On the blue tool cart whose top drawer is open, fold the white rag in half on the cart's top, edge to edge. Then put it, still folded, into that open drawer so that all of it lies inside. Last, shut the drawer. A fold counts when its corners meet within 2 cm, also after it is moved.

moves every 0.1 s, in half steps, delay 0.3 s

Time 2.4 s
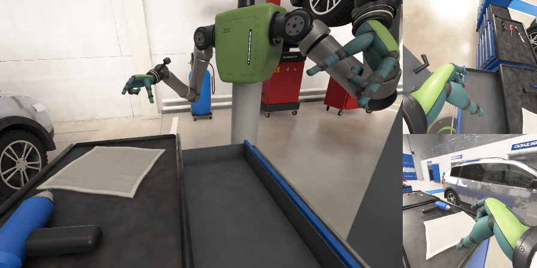C523 R434535437502568427420457457062t515494624i516599625m506544574r490540566l479539560e485559548 L565515342427568497461463584063t515506624i516401625m506456574r490460567l479461560e641534398

R496514476509516491500t500513500i500487500 L438562547485520489500t500487500i500513500
R496514476509516491500t500513500i500487500 L428560546483524488500t500487500i500513500
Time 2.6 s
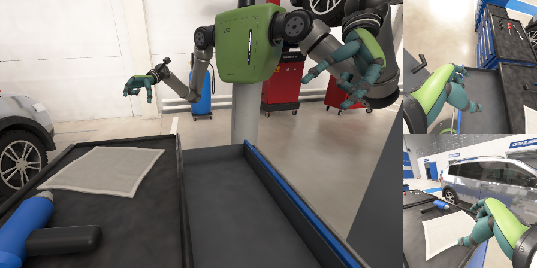C523 R434536436501570428418459460050t515501624i516589625m506544574r490540566l479539560e487561543 L560520346429570498464467587053t515499624i516408625m506456574r490460567l479461560e643534400

R496514476509516491500t500511500i500489500 L422558545481526486500t500488500i500512500
R494516475511516493500t500510500i500495500e502506450 L416552539479528484500t500490500i500505500
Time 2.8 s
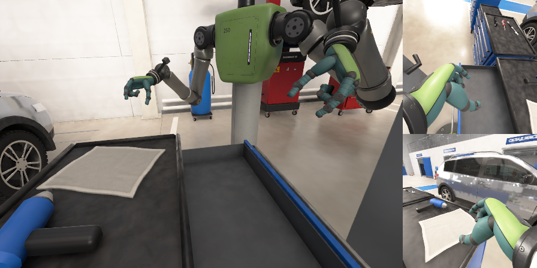C523 R433538433499572430414464464038t515510624i516581625m506544574r490540566l479539560e488563537 L554527351432574499469473591039t515491624i516417625m506456574r490460567l479461560e642536402

R496516474511516493500t500498500e485500463 L409546534476532482500t500493500i500504500
R496514476509516491500t501508499i501488498m500500499r500500498l500500498e474496474 L403538528474536482500t500498500i500503500
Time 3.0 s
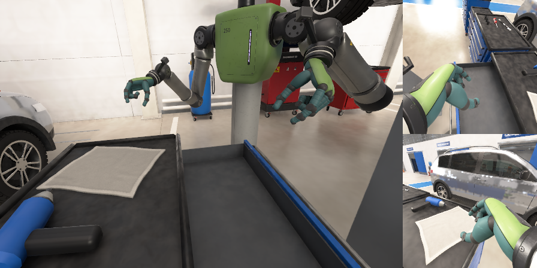C523 R433539431497574433411468468026t515517624i516573625m506544574r490540566l479539560e490564530 L545534355436577500477481596028t515484624i516425625m506456574r490460567l479461560e640537402

R494514477509516491500t500501500i499499500m501500500r500500499l500500499e470494477 L398534521472540479500t500501500i500501500r500500499
R494514479509514493500t500507499i500495499m501500500e474494478 L394526515472540477500t500492498i500509498m500500499r500500498l500500499
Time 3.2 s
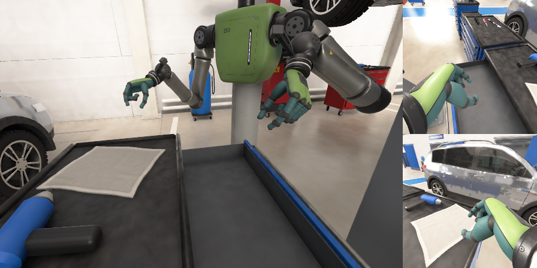C523 R432541428495577436408472473022t515520624i516572625m506544574r490540566l479539560e489564526 L535539359442582500488491599022t515478624i516427625m506456574r490460567l479461560e636538398

R496514480507514495500t499500500i499505501m500500501r500500501l500500501e480494476 L393518509470540477500t500499500i499501500m500500501r500500499l501500500
R496512482507514495500e484496473 L391512504470542477500t500494499i500506499m500500499l500500499
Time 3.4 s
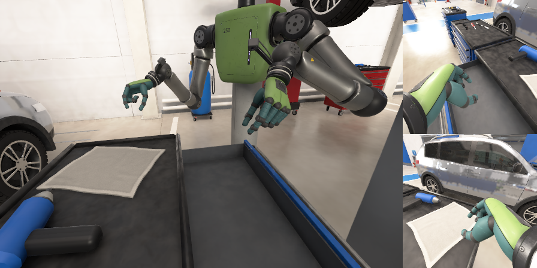C523 R432543425494579439406476478016t516523624i516565625m506544574r490540565l479539559e485564523 L524543361449586499503503600021t515478624i516429625m506456574r490460566l479461560e627540394

R496512482507512493500e484494473 L391510502468544477500t500503501i500497501m500500501r500500501l500500501
R496510482507510493500e484494473 L394510501468542477500i500498501
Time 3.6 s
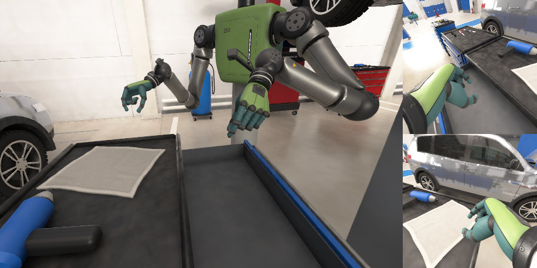C523 R431544423493581441404478482015t515525624i516567625m507544574r490540565l479539559e483563521 L513545362457590496518513598014t515474624i516433624m506457574r490460565l479461559e617541389

R497510484507512495500e484494473 L393510503470542477500
R497512484507512495500e484492475 L393510503470542477500
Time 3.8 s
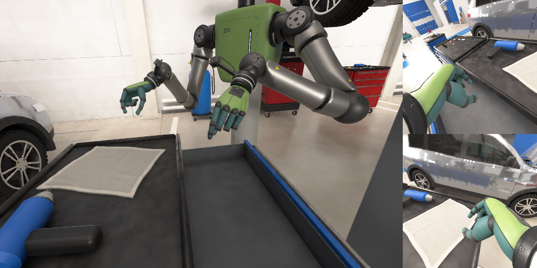C523 R431546421492582444403481486018t515524624i515570625m506544574r490540566l479539559e481562517 L501547362464593492536521591014t515474624i516433625m506457574r490460566l479461559e607540385

R496510482507512495500e482492472 L393510503470544477500
R496510482507512493500e482490472 L394510501470544477500
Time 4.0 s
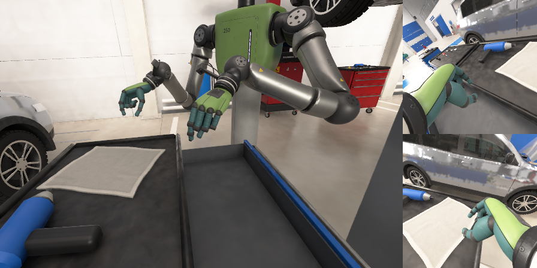C523 R430547420491584446402484490018t515523624i515570625m506544574r490540566l479539559e480562514 L490548362472595486552527581018t515476624i515430626m506457574r490460566l478461560e597539382

R496512482507512493500e482490472 L396510501470542477500
R496512482507512495500e484490475 L395510503470542477500
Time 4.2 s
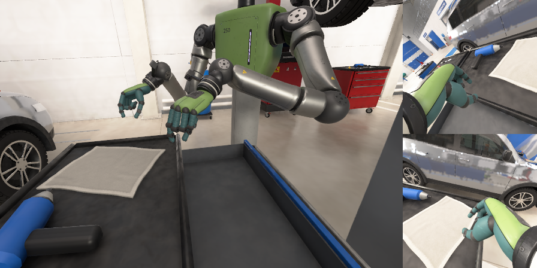C523 R430548418491585449401486495018t515523624i515570625m506544574r490540566l479539559e478561511 L478549362478595479567531568019t515477624i515429626m506457574r490460566l478461560e587536380

R495510484507512495500e484490475 L395510503470542479500
R497510484507510493500e484488475 L396510501470542479500
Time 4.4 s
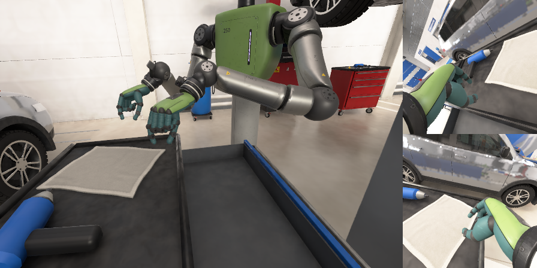C523 R429549416491587451401489499018t515523624i515570625m506544574r490540566l479539559e476560508 L467550361483594471580531552019t515477624i515429626m506457574r490460566l478461560e578532378

R495510484507510493500e484488473 L396512501470542477500
R496514482507512495500e482486476 L397516503470540477500
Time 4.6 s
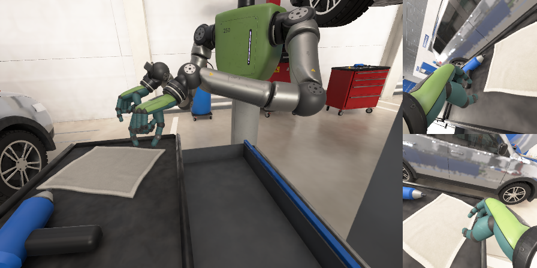C523 R429551414490588454400491504018t515523624i515570625m506544574r490540566l479539560e474558505 L455551361486592462589528535019t515477624i515429626m506457574r490460566l478461560e568528378

R496520482507512495500e476484482 L401522505472540479500
R491532483505510494500e471484491 L409534506476536482500
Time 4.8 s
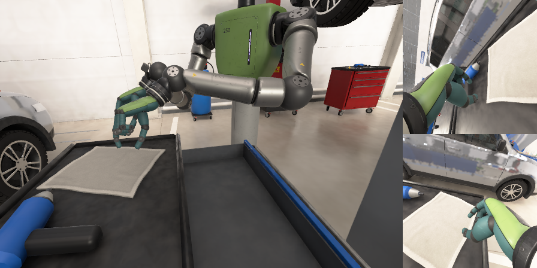C523 R429552412491590457400494507018t515523624i515570625m506544574r490540566l479539560e473557502 L444552361488588454596522517019t515477624i515429626m506457574r490460566l478461560e558522379

R487546485504508496500e484492499 L423546505481528486500
R485560487504506496500 L439560509487520489500
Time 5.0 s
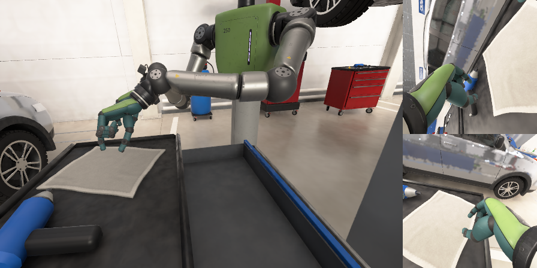C523 R428554410491591459401495512018t515523624i515570625m506544574r490540566l479539560e470555500 L433554361488583446599515500019t515477624i515429626m506457574r490460566l478461560e547517382

R485566487 L457570510493514493500e445494553
R487560491 L475564510498508498500e462494539
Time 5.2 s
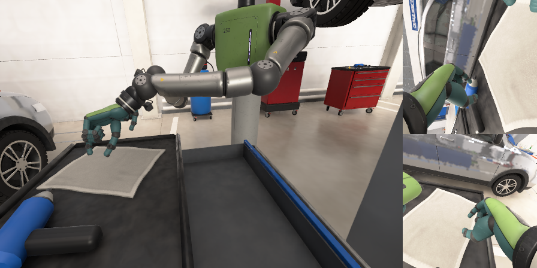C523 R427559408491592461401497515018t515523624i515570625m506544574r490540566l479539560e468554500 L424559361486579441599508488019t515477624i515429626m506457574r490460566l478461560e539514387

R491546493 L487548507e473496530
R494528497 L494530503e484498519
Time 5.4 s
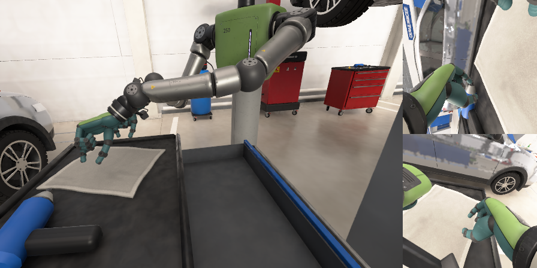C523 R425566407492592462401498516018t515523624i515570625m506544574r490540566l479539560e469555500 L419566362486578438598504482019t515477624i515429626m506457574r490460566l478461560e532513393

R498510500
R500502500
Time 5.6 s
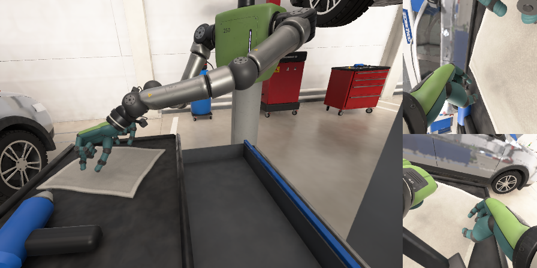C523 R424572406492592462401498516018t515523624i515570625m506544574r490540566l479539560e470555500 L417571363485577438598504481019t515477624i515429626m506457574r490460566l478461560e529513396

L500500502
hold
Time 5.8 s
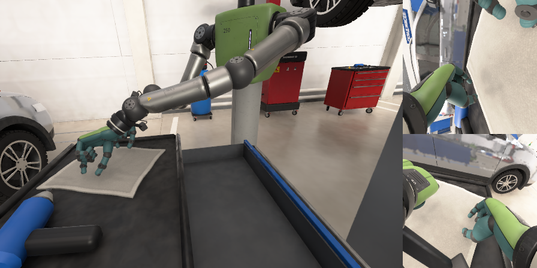C523 R424573406492592462401498516018t515523624i515570625m506544574r490540566l479539560e470555501 L417573363485578439598504481019t515477624i515429626m506457574r490460566l478461560e528513397

hold
R498510504500502500500 L500516502
R495522508 L498530502
R495528508 L498534502
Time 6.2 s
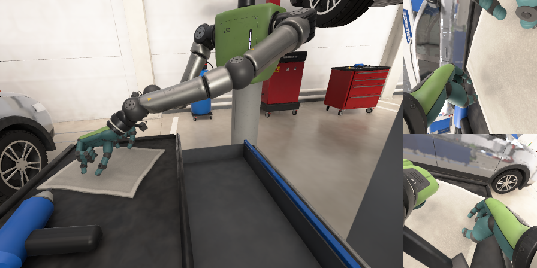C523 R424573406492592462401498516018t515523624i515570625m506544574r490540566l479539560e470555501 L417573363485578439598504481019t515477624i515429626m506457574r490460566l478461560e528513397

R498526504 L498528502
R500518502 L500518502
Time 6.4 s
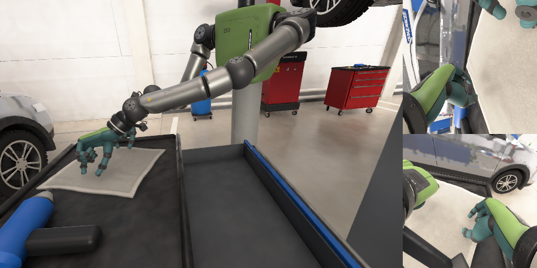C523 R423575406491592462401498517018t515523624i515570625m506544574r490540566l479539560e471556502 L417575363485578439598504481019t515477624i515429626m506457574r490460566l478461560e527514400

hold
L502506498500500500500
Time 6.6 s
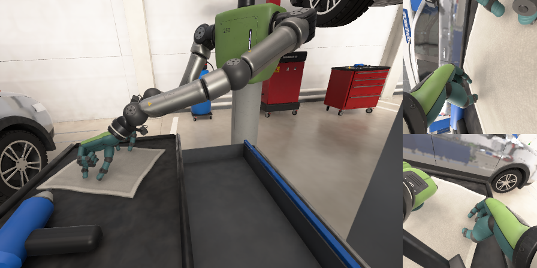C523 R423578407491592462402498517018t515523624i515570625m506544574r490540566l479539560e471556503 L417579363485578439598504481019t515477624i515429626m506457574r490460566l478461560e525515402

R500504500 Lt503500500
Lt504500500i500500499
